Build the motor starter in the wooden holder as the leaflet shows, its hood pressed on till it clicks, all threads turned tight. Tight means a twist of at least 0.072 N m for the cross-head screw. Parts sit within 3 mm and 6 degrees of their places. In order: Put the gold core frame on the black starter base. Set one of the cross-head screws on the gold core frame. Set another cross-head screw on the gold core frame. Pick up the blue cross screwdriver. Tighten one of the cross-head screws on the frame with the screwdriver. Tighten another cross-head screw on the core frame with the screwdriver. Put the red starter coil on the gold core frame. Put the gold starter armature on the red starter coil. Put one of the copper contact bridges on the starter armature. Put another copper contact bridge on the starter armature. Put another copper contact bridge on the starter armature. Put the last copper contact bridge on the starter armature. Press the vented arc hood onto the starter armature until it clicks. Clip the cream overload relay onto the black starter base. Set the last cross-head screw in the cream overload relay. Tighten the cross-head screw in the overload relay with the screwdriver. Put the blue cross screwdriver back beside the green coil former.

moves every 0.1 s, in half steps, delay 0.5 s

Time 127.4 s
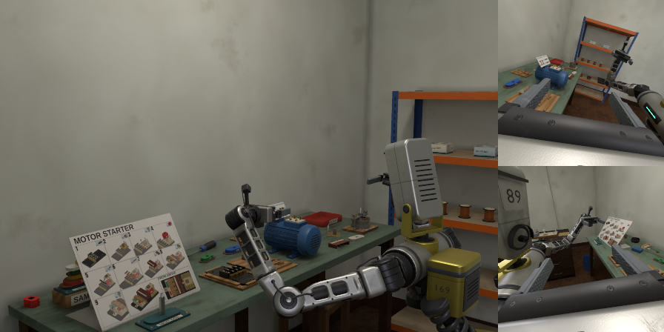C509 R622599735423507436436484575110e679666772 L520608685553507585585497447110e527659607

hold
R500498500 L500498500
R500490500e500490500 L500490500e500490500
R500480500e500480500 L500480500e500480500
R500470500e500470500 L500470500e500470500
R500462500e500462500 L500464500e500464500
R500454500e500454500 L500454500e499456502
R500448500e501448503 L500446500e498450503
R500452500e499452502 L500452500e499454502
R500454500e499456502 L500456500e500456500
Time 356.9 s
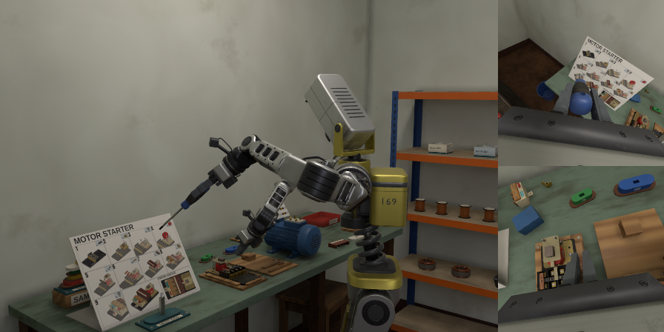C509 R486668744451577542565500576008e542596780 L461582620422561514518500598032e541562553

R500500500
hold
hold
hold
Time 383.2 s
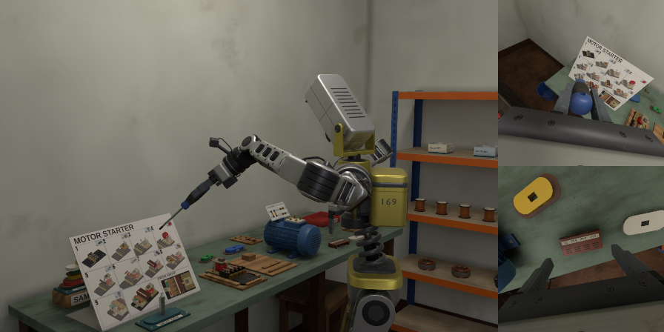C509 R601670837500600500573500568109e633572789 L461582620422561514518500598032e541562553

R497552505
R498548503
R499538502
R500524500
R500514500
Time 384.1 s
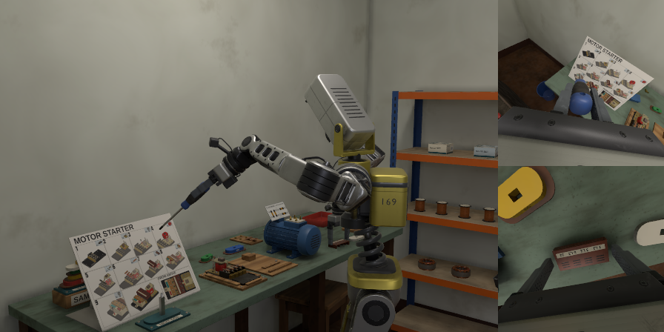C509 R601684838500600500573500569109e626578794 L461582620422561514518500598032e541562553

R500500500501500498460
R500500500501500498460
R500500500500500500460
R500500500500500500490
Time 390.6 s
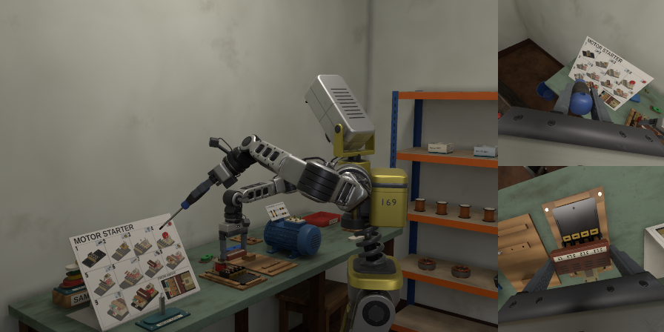C509 R484668730500600500435500424098e540604775 L461582620422561514518500598032e541562553

hold
R499498502
hold
hold
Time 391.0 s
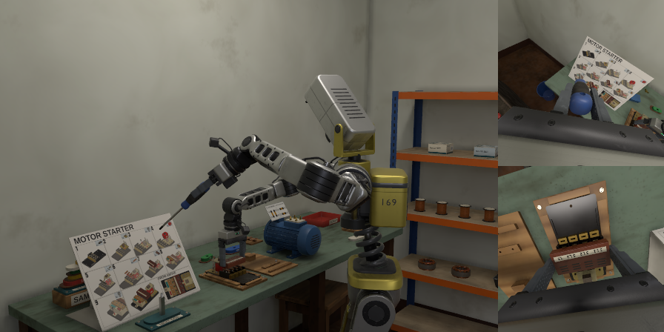C509 R483670730500600500435500424098e540605774 L461582620422561514518500598032e541562553

hold
R500502500
R497504501
R497506501
R497508501502500501500
R500510500
R500514500
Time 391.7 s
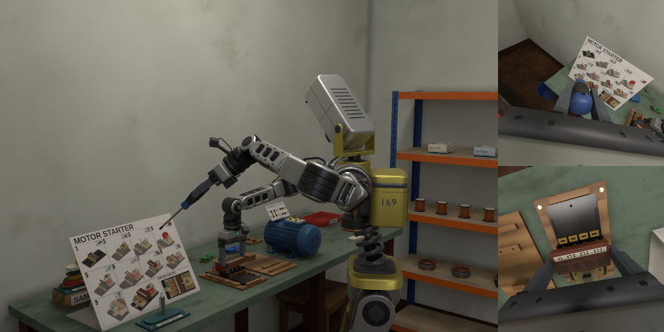C509 R483670730500600500435500424098e540605774 L461582620422561514518500598032e541562553

R500516500
R500514500
R502508501
hold
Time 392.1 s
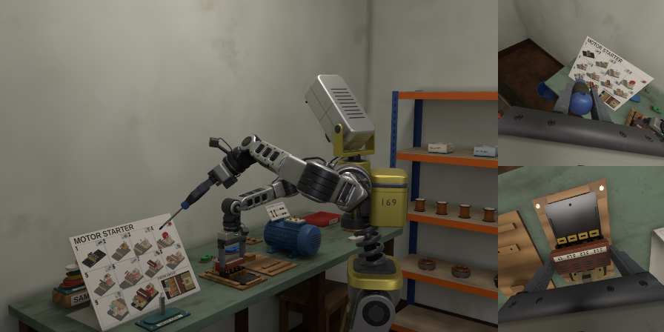C509 R483672730499600501435500424098e539605774 L461582620422561514518500598032e541562553

hold
R499512502
R499522502
R501532503
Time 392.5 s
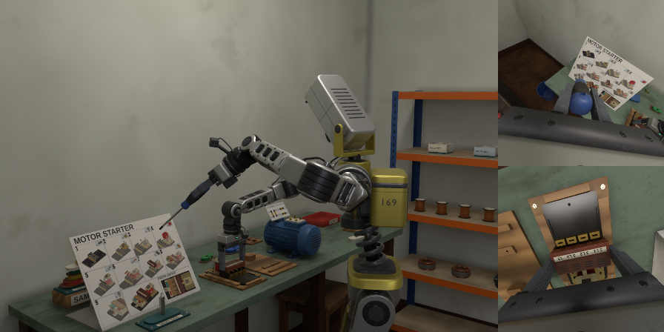C509 R483674730499600500435500424098e540606773 L461582620422561514518500598032e541562553

R501540503
R499540502
hold
hold
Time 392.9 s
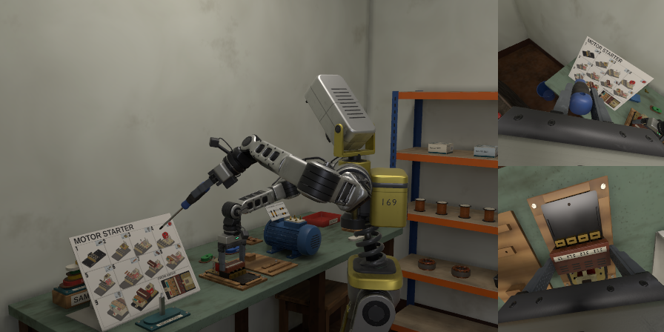C509 R483675730499600500435499424098e540606773 L461582620422561514518500598032e541562553

R499538502
R499530502
R499520502
R499510502
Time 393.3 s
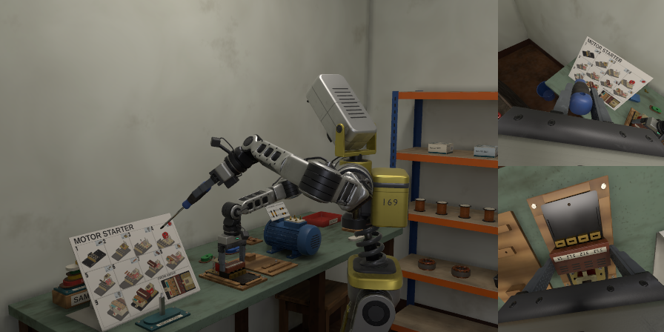C509 R483675730499600501435500424098e539607773 L462582620422561514518500598032e541562553

R499502502
R499500502
hold
hold
hold
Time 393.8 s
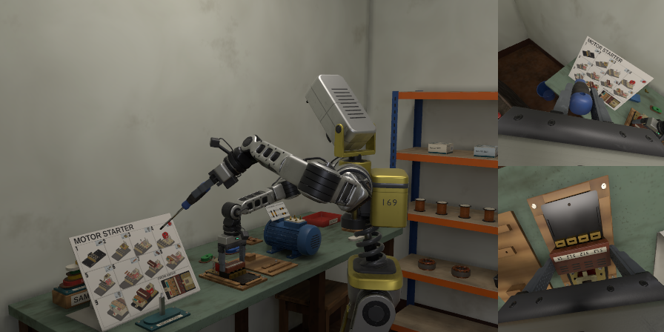C509 R483675730500600501435500424098e539607773 L461582620422561514518500598032e541562553

hold
R499494502
R499490502
hold
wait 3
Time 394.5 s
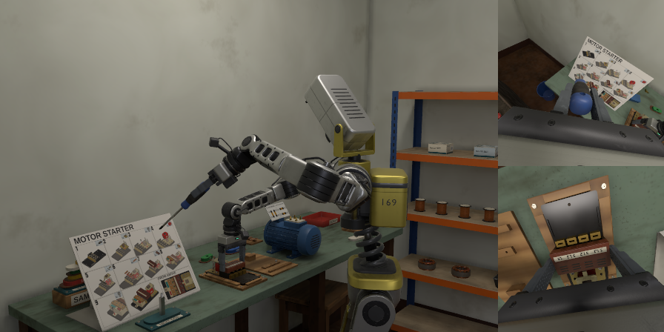C509 R483675730500600501435500424098e539606773 L461582620422561514518500598032e541562553

hold
R500496500
R500498500
R500502500
R499502502502500501512
hold
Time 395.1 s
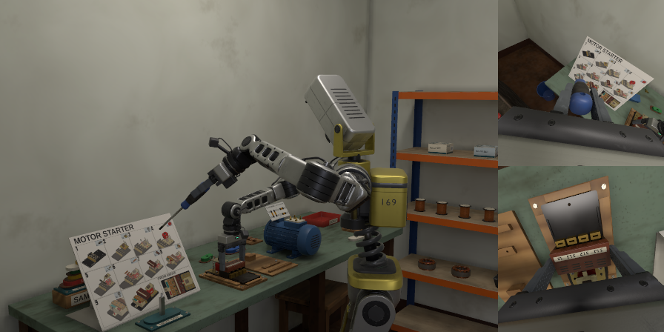C509 R483674730500600500435500424098e540606773 L461582621422561514518500598032e541562553

R500502500
hold
R501500498
R501486498
R501468498
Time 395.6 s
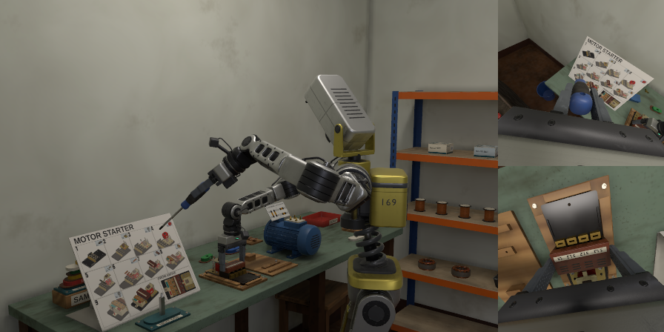C509 R482675730499600501435500424110e539606773 L461582620422561514518500598032e541562553

R502452501
R500442500
R500448500
R500458500
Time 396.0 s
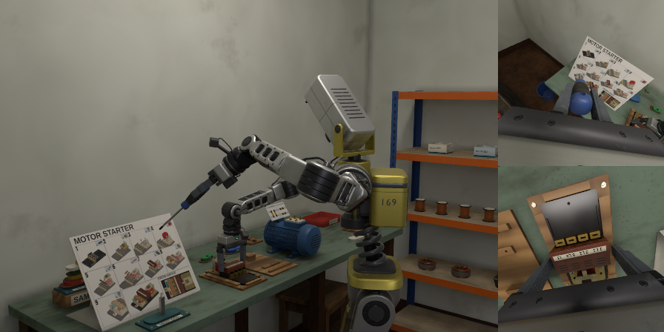C509 R483674730499600501435500424110e539606773 L461582620422561514518500598032e541562553

R500478500
R500492500
hold
hold
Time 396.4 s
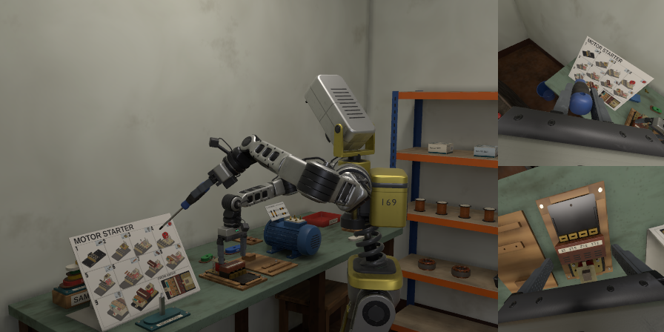C509 R483663730499600501435500424110e539601775 L461582620422561514518500598032e541562553

R518482503
R535460505
R554442510
R568436511
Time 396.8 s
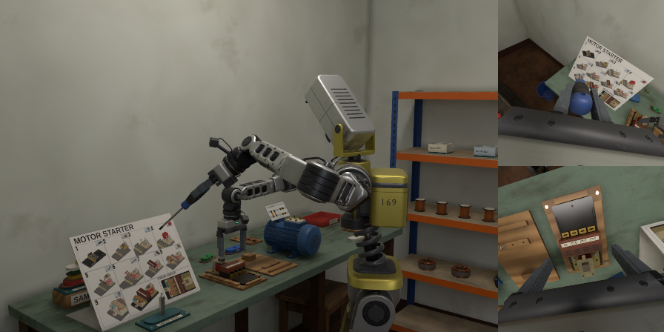C509 R483660730499600501435500424110e539600776 L461582620422561514518500598032e541562553

R583444514
R587460514
R581480513
R566494510
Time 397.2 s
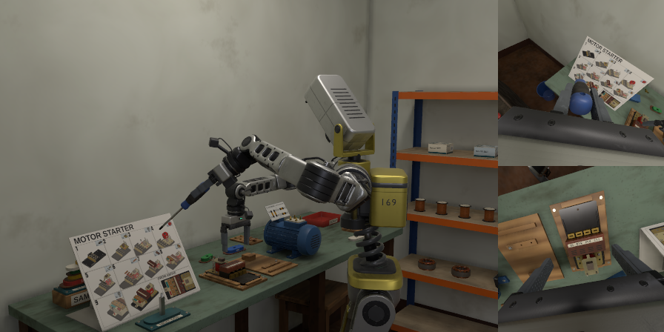C509 R491651732499600501435500424110e543597780 L461582620422561514518500598032e541562553

R538500505
R513500502498500499500
hold
hold
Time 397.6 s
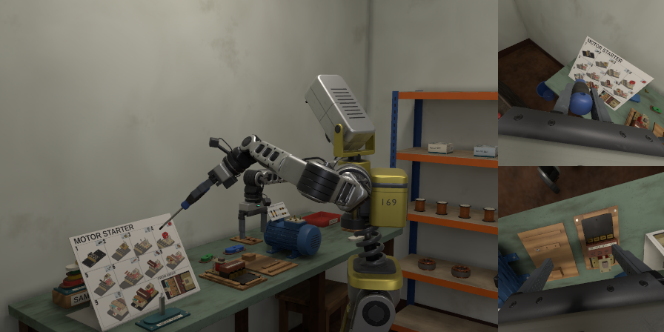C509 R508644734499600501435500424110e553593789 L461582620422561514518500598032e541562553

B501500501
B509500504
B523500509
R496502499 B538501515
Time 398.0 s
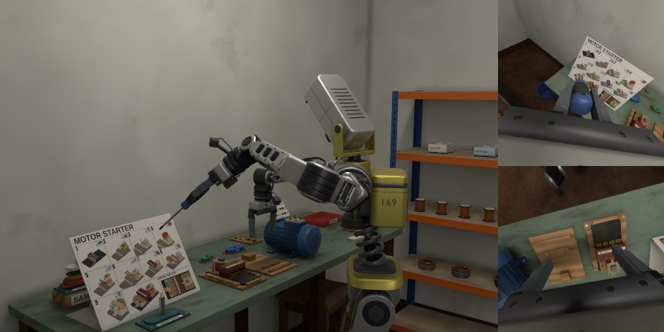C509 R512644735499600500435499424110e557593791 L461582620422561514518500598032e541562553

B550501521
B556501524
B557501523
B551501521
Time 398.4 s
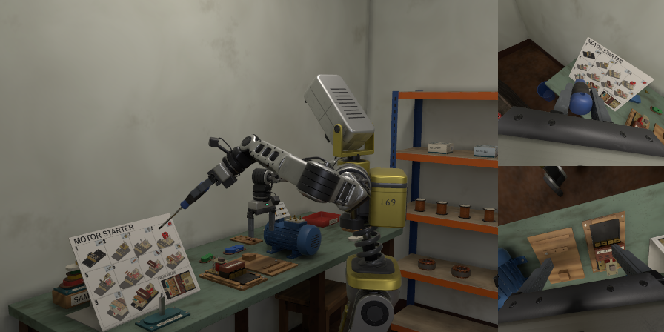C509 R505643734499600500436499423110e551593792 L456582619422561513516500599032e539562553

B541501517
B526500511
B510500506
B500500510
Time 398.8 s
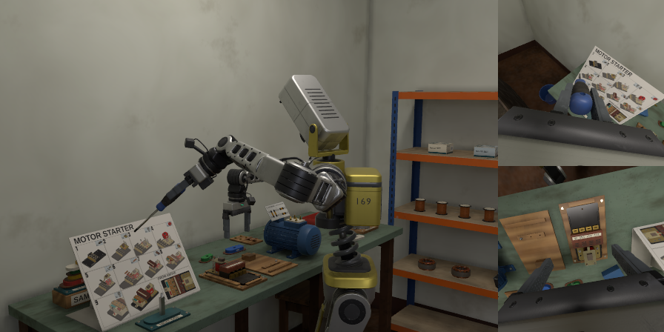C509 R480644732499600500441500419110e521593792 L439582614422561508510500599032e524562553

B498500524
L503500497 B499500541
R497502497 L498502496 B500500556
B500500565
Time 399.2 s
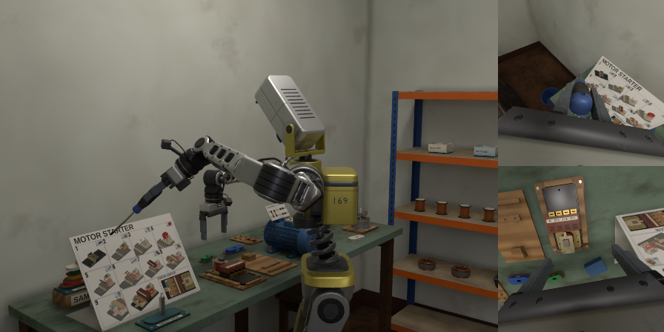C509 R465644729500600500444500417110e504593791 L428583610421562505506500600032e516562552

B500500570
R500500500 L502498499 B501500570
B501500565
B500500556
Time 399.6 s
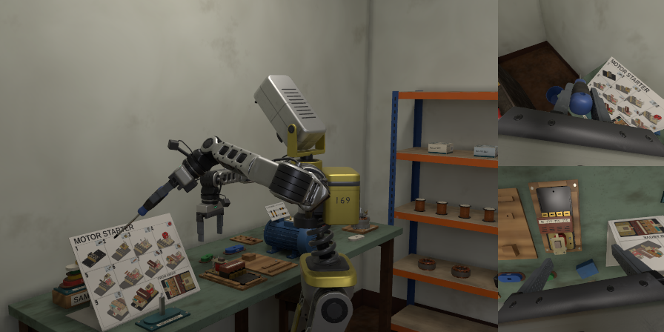C509 R460644717499600500456499410110e493593785 L439583594421561494493500600032e530562548

L499500503 B500500543
B500500527
R499500503 L496500502 B500500511
L496500502
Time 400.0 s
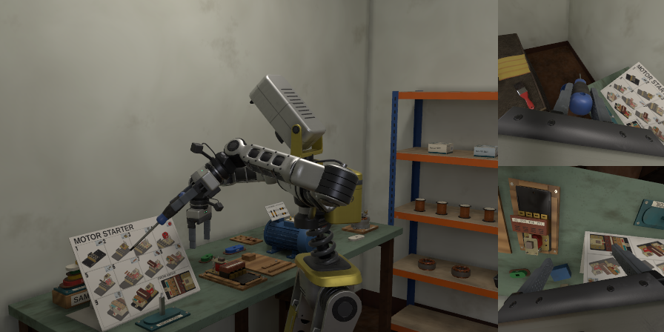C509 R454644699499600500472500404110e471593769 L455582574423561481475500597032e557563546

hold
hold
L500500500
hold
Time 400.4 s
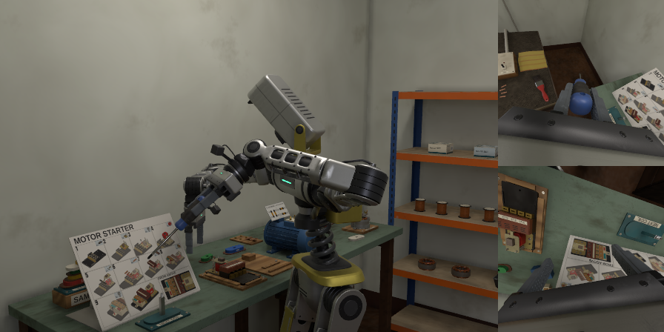C509 R452644689499600500481500402110e463593761 L465582565426561474467500594032e568562546

hold
R489484519498514496500
R478466537497528490500
R471446554495538485500
R467434560494542483500
R463424562493544486500
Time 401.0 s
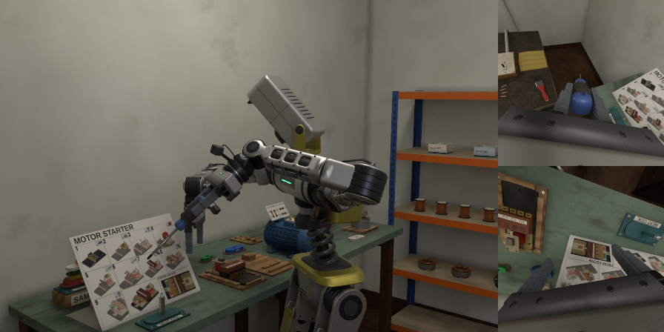C509 R452644690499600500481499402110e464593761 L464582566426561474467500594032e568562546

R462420560491544486500
R462424560490546485500
R460434564489550486500
R455450568487552486500
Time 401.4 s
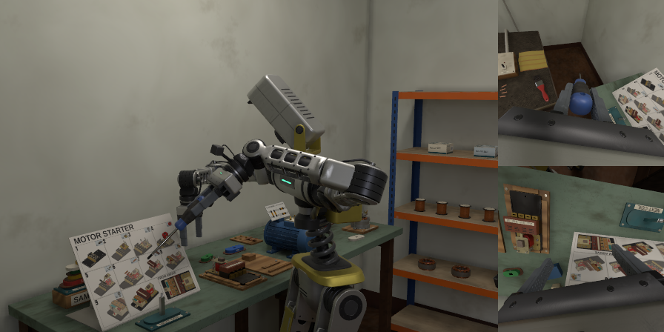C509 R447634700508600495457499410110e468589769 L464582566426561474467500594032e568562546

R451472574483554488500
R449498573481556489500
R449524573481556489497
R452550567483552493500
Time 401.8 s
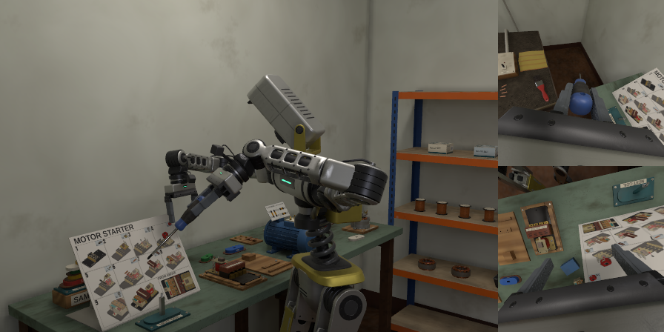C509 R438618713515598484429499430110e474584776 L464582565426561474467500594032e568562546

R454568562485546496500
R458580556486542498500
R461584552486538498500
R463588549487536500500
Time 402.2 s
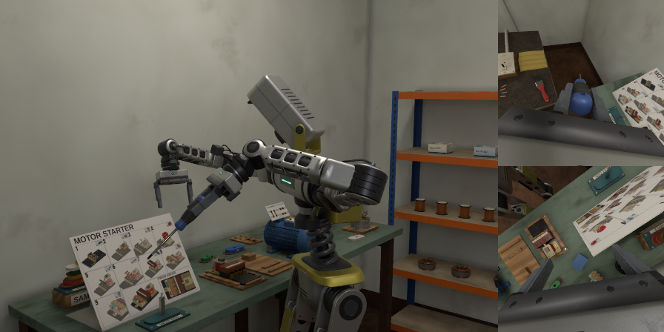C509 R428616729513593465407500464107e481584783 L464582566426561474467500594032e568562546

R466590545487534502500
R468592544488534503500
R469592546488532503500
R465590548488534503500
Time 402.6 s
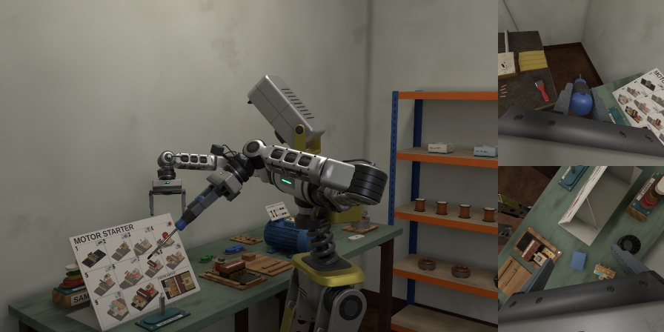C509 R419632741503587452400501495107e487585786 L464582565426561474467500594032e568562546

R463584549488534503500
R470566543491530504500e488524488
R476548534493524503500e488516488
R485526519495516503500e492512493
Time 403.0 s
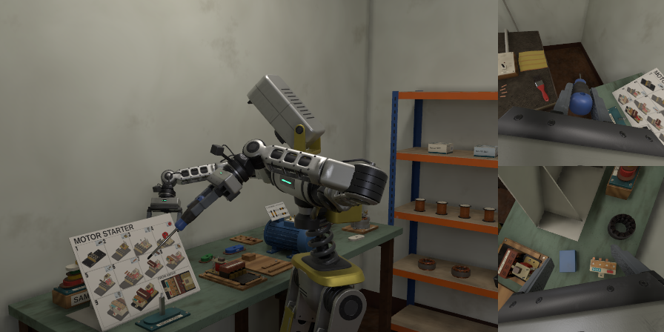C509 R412652751489582444402500520107e488589787 L464582565426561474467500594032e568562546

R493512508
R497504504
hold
hold
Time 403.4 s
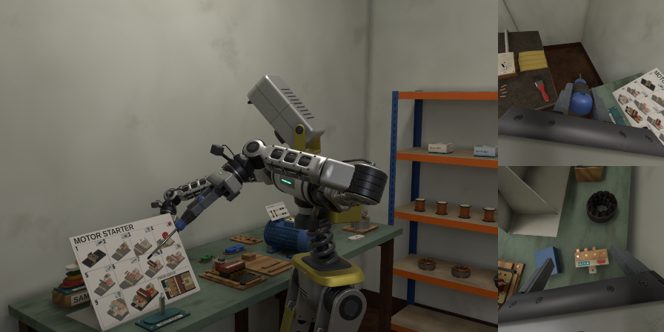C509 R405666760475578442409500541107e485594784 L464582566426561474467500594032e568562546

hold
hold
hold
hold
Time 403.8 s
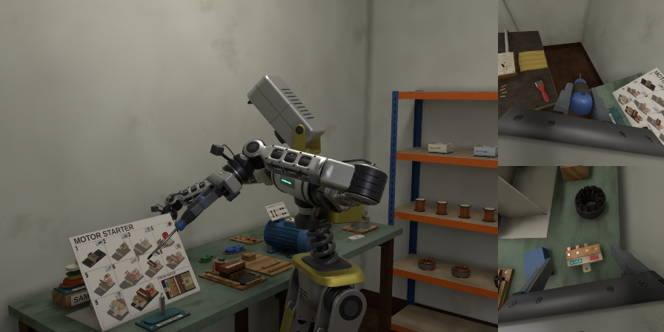C509 R404668761473577442410500543107e485596783 L464582565426561474467500594032e568562546

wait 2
R498516496
R496534491
R494546487501500502500
R493548486
R494544487
R496534491
R497524495
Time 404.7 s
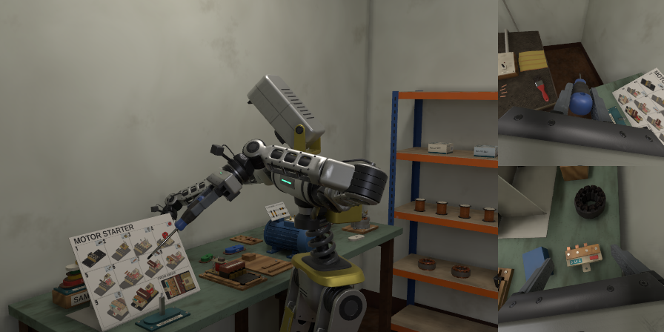C509 R404671760473577442410500543107e483598782 L464582566426561474467500594032e568562546

R498516496
hold
hold
hold
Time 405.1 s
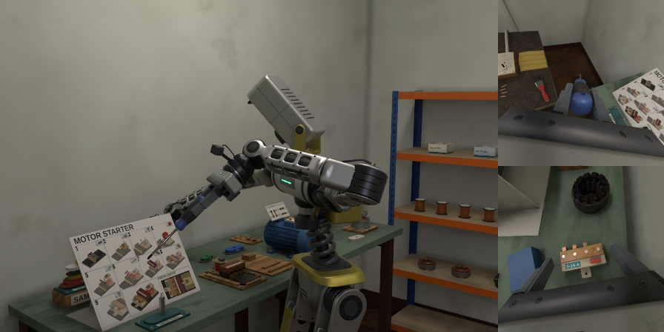C509 R403679758472577442410499543107e480603778 L464582566426561474467500594032e568562546

R500500500500500500460
R500500500498500501460
R500500500498500501460
R500500500500500500490
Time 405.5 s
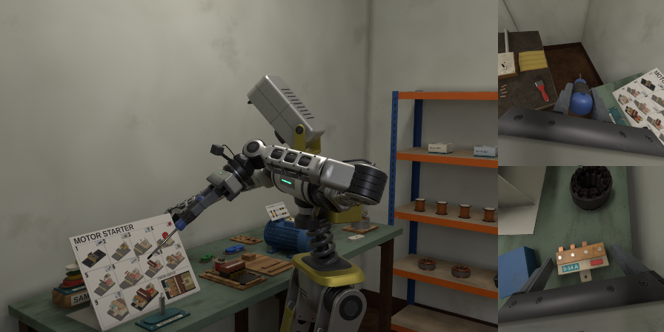C509 R402682757472577442410499543107e480605776 L464582565426561474467500594032e568562546

R500500500500500500490
R500500500500500500490
hold
hold
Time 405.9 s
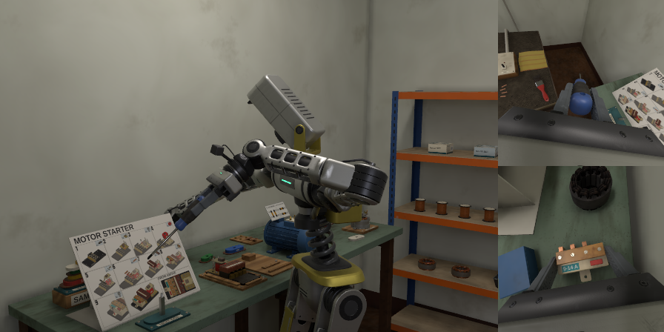C509 R402682757472576442410499543085e480605776 L464582565426561474467500594032e568562546

hold
hold
R500486500
R500468500
R504442494
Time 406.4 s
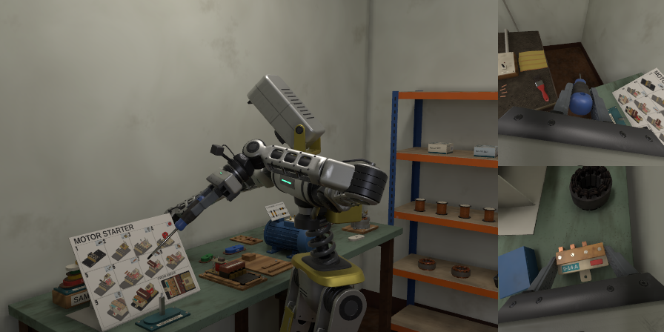C509 R402682757472577442410499543085e480605776 L464582565426561474467500594032e568562546

R507422483500502500500
R508406474500506500500
R504402467499508498500
R496402460497508499500
R487404455498506501500
R483404451500508500500
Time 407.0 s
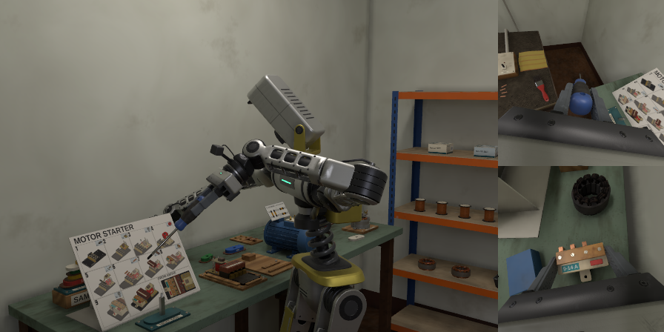C509 R403674756472577442410499544085e484597782 L464582566426561474467500594032e568562546

R484406448500508500500
R487406446498510501500
R494408445497510499500
R502410444499512498500
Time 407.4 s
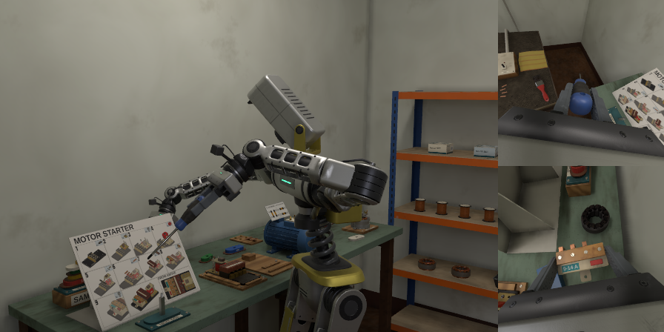C509 R403653749469577444413500549085e489589787 L464582566426561474467500594032e568562546

R512412441500512500500
R523418438500514500500
R533424435497516499500
R542438431497516499500
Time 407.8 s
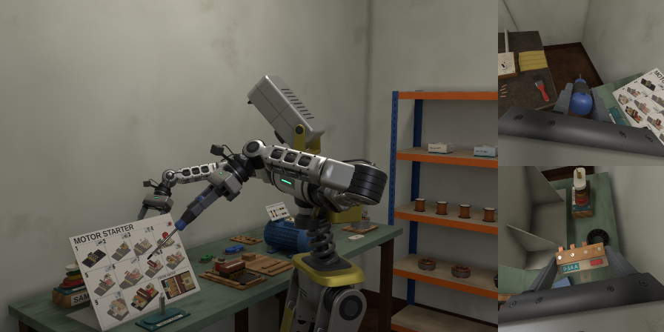C509 R400633738465576446416499554085e489586787 L464582566426561474467500594032e568562546

R552450428500518500500
R562468426500520500500
R569482427499520498500e492492497
R576502432499518498500e489494496
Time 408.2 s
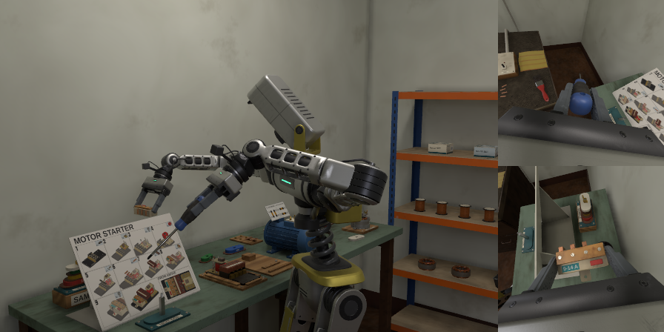C509 R404613723459577450423500563085e488583787 L464582566426561474467500594032e568562546

R575516435499518498500e482498491
R564532429499518498500
R548540424497518499500
R533550417499518498500
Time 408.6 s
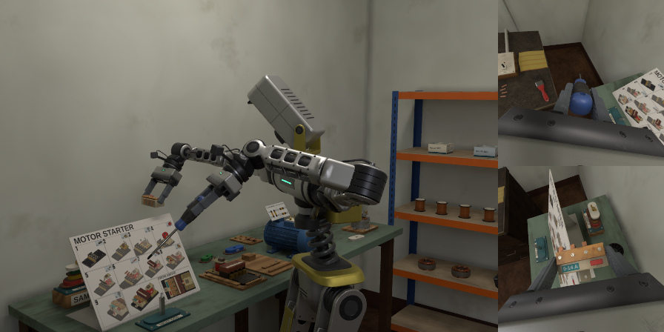C509 R417606708452577457432499573085e487582786 L464582565426561474467500594032e568562546

R525552415499518498500
R528554415500518500500
R536552418500518500500e433530401
R549546421498520501500e440530394
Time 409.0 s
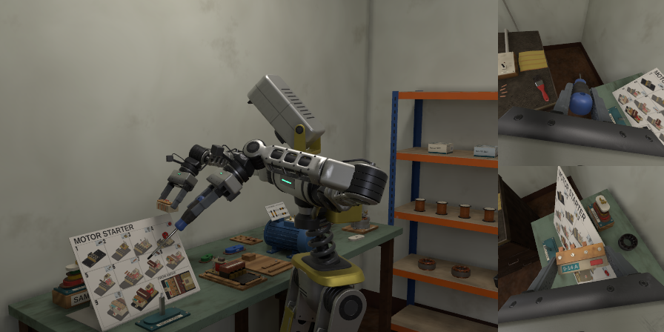C509 R430611693447576463442500582085e480583781 L464582566426561474467500594032e568562546

R557538428498520501500e451530388
R556526442500516500500
R547514455500512500500
R528506475500508500500
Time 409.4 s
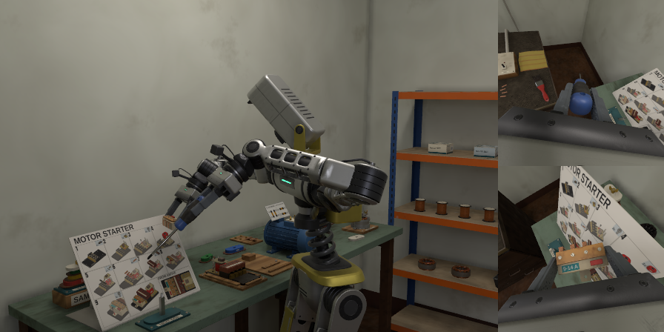C509 R436623675443577470453500589085e464590763 L464582566426561474467500594032e568562546

hold
hold
hold
R500500500
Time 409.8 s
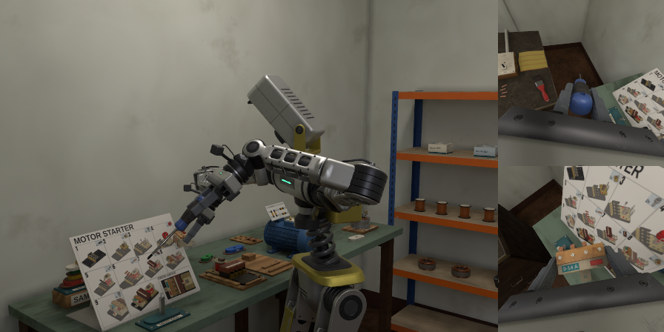C509 R447629662439576477465500594085e456595742 L464582565426561474467500594032e568562546

B500500495
B500500486
B501500475
B502500466
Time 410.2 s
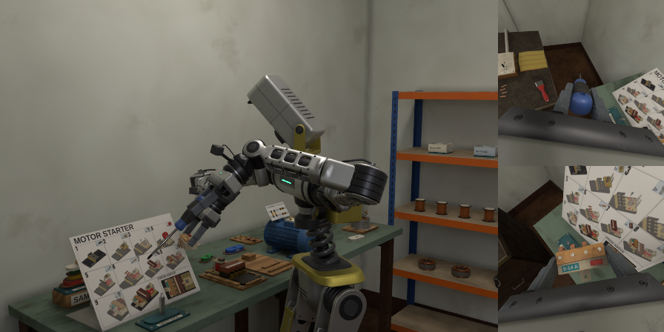C509 R449629661439576478466500594085e455596740 L464582566426561474467500594032e568562546

R499500503 L498500501 B502500457
B502500448
L499498503 B502500440
B502500434
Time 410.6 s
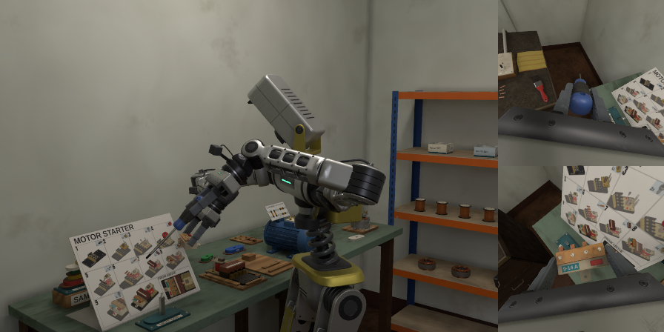C509 R448629665438576480470500595085e458596744 L460582569425561477470500596032e563562546

R500498500500502500500 B502500429
B502500424
B503499420
R501500501 L500500503 B503499418
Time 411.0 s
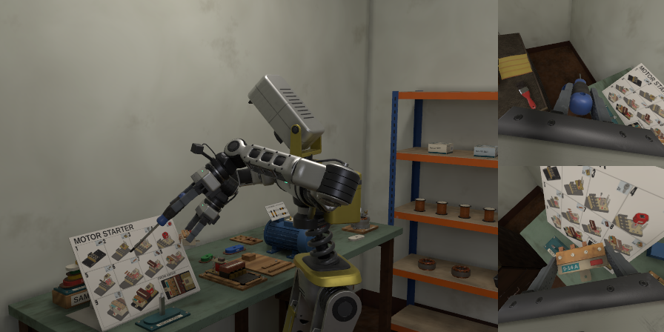C509 R447629681436576489484500599085e468596758 L445582584422561488485500599032e542562546

B503500418
B503500419
B503500420
B502500423
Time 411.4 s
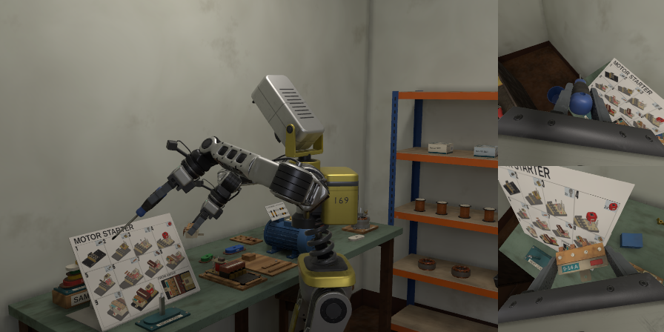C509 R450629705435576504507500600085e488596774 L426582611421561506507500600032e513562552

B502500428
L501498498 B502500433
B502500440
B502500447
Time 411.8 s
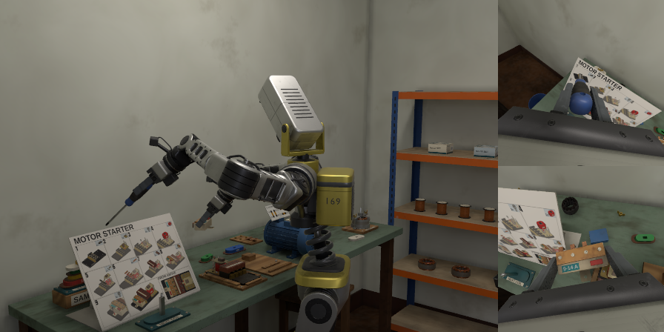C509 R460629729438576520531500595085e512596788 L414583644425562524531500595032e484562566

B502500456
L501500496 B502500465
R498500500 B501500474
B500500484
